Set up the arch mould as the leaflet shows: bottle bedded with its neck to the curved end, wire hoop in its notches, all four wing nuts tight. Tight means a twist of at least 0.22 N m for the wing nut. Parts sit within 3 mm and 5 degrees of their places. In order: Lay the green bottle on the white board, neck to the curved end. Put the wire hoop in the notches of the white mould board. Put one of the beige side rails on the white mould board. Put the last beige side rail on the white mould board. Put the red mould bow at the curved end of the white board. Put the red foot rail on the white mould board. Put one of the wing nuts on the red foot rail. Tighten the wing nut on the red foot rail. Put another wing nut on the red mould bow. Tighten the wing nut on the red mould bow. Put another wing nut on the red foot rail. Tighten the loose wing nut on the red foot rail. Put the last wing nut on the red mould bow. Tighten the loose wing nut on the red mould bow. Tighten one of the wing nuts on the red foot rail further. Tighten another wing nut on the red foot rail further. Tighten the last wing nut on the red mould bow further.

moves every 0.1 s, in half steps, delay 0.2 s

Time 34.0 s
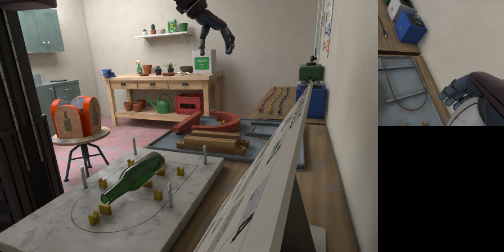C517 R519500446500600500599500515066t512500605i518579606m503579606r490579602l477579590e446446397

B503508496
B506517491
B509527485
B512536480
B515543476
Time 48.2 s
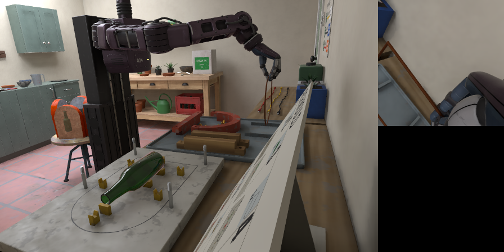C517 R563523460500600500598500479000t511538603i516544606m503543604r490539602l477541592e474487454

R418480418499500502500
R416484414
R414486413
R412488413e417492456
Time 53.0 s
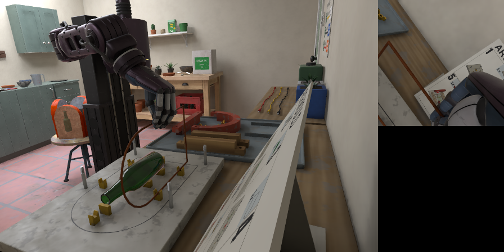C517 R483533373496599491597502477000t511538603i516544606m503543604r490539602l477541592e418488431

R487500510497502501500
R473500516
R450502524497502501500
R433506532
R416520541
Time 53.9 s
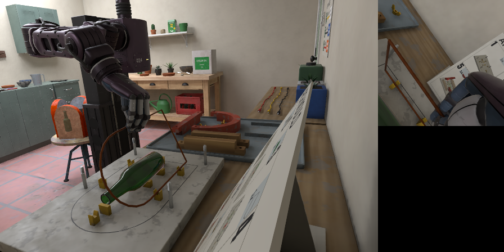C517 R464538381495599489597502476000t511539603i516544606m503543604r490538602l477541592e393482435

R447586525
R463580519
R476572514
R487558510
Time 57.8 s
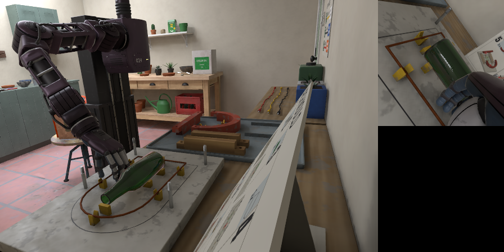C517 R448568388495599489597502476045t512511604i517568605m503569605r489568602l477570591e390485436

R537444534502476501500m500496500
R560452557504462500500
R580462575504448500500m500497500
R596474589504438500500
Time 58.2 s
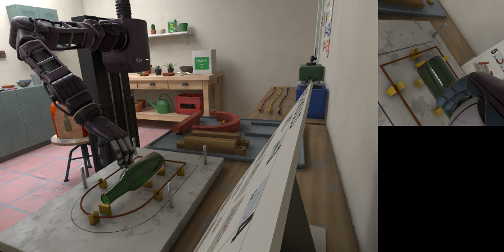C517 R453558392496599489599502487045t512511604i517568605m503570605r489568602l477570591e388481436

R604480595504432500500
R607486598506432501500e565538481
R608490601506430501500e581538481
R609492599506430501500
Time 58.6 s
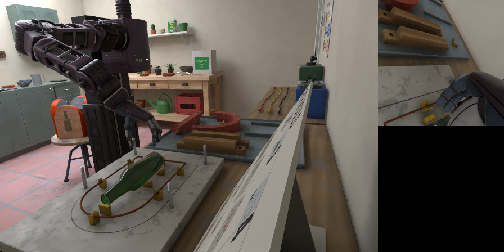C517 R468554406500600491598502522044t512511604i517568605m503568605r489568602l477570591e393485434

R609496599505430502500
R607498598505430502500
R608502601505430502500
R604508597505434504500
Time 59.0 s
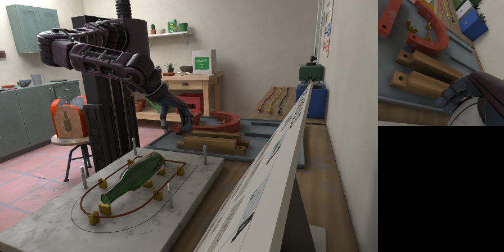C517 R489552426502600496577501564044t512511604i517568605m503568605r489568602l477570591e411492431

R598516590503438503500e644520531
R580524575501448503500e627504535
R560530557501460503500e600498536
R536528538499476502500e565500527
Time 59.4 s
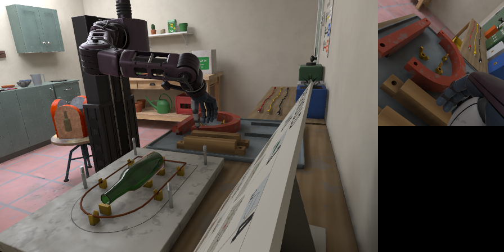C517 R511554446501600500537500593044t512511604i517568605m503568605r489568602l477570591e444499437

R516520518e533500515
R504512506e511500505
R499506502500500500500
hold
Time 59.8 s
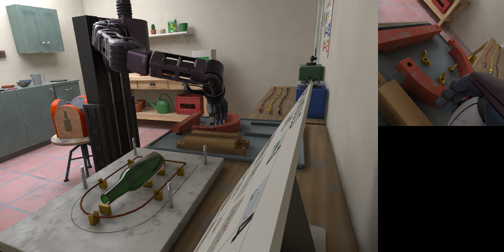C517 R517559452499600500523500597044t512511604i517568605m503568605r489568602l477570591e452499441

hold
hold
hold
hold
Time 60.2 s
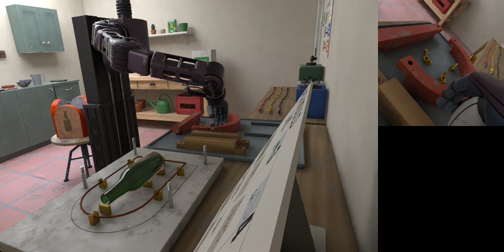C517 R517560452499600500523500597044t512511604i517568605m503568605r489568602l477570591e453499441

R497498503
R495498502
hold
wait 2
R501502503
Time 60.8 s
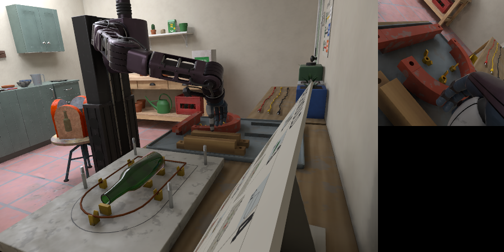C517 R517560452499600500523500597044t512511604i517568605m503568605r489568602l477570591e452499441

R499506502
R500516500
R500522500499500497500
R499528502
R499526502
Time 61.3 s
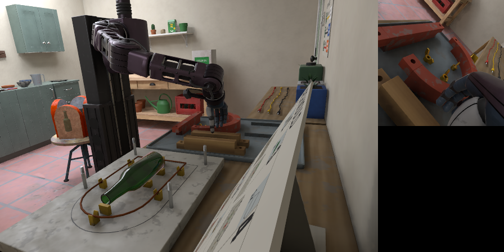C517 R517562452499600500523500597044t512511604i517568605m503568605r489568602l477570591e453500441

R499520502
R499514502
hold
hold
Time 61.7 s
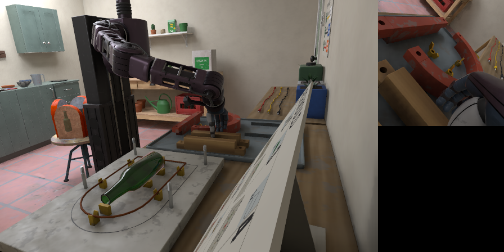C517 R517567452500600500523500597044t512511604i517568605m503568605r489568602l477570591e453503442

hold
Rt501506500i500494500m500494500r500494500
Rt502519500i501493501m499493502r499492501
Rt502517501i502493501m499493502r498493502
Rt502516500i501493501m500493502r499493502
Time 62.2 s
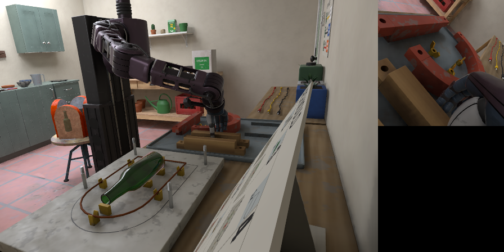C517 R517568452500600500523500597034t513517605i517564606m503563606r489564602l477570591e453503443

Rt502519497i501493501m500491500r500491500
Rt502524494m500490500r501490499
Rt502529491m500489499r502489498
Rt500529491i500492500m501489498r502489498
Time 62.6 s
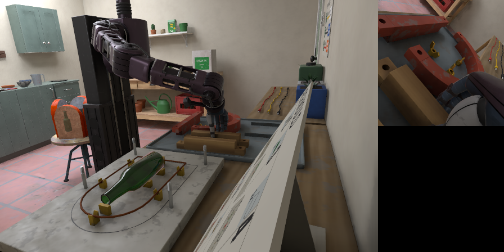C517 R517567452501600500523500597023t514525606i519562608m503559608r488557604l476569592e453503443

Rt499528491i500491500
Rt496526491i499489499
hold
hold
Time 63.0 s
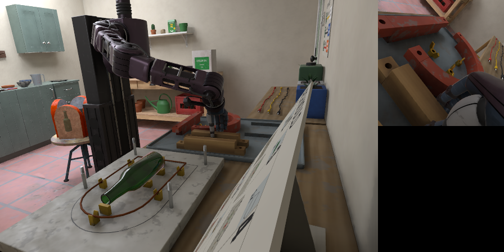C517 R517567452501600500523500597022t516526607i520563609m503559610r489556605l477569591e453503443

R499492502
R499478502
R497456501500504500500
R489442500500510500500
R475434498500522500500e447462466
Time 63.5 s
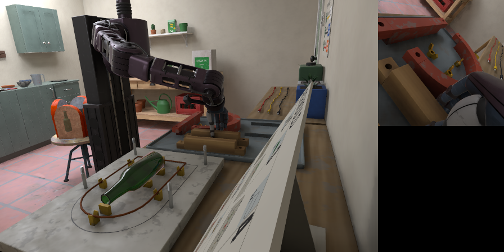C517 R517564452500600500523500597022t515526607i519563609m503559610r489555605l477569591e452501441

R461438494500534500500e426458460
R448446490500548500500
R440452487500558500500
R434454486500564500500
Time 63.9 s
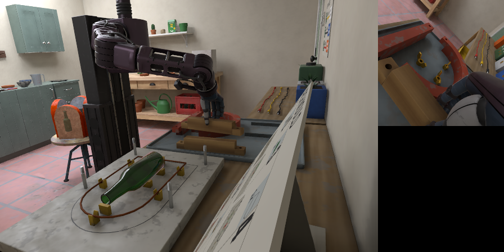C517 R512553450500600499539501592022t515526607i519563609m503559610r489555605l477569591e444496436

R434454486501564498500
R438458488503558499500
R448466490502550501500
R461476494502538501500
